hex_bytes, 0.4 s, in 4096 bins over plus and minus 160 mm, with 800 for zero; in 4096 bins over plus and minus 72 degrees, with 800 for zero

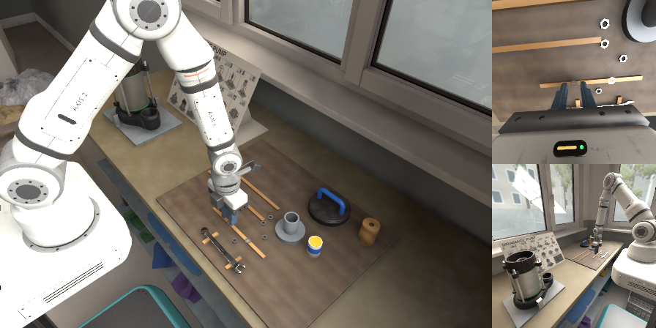R -51 764 606, 1 100 0, 65 0 -76, 25. Base. Camera 809, 0 68 73, 100 1 0

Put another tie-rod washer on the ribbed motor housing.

7FE7F98BB800800800C68800800800
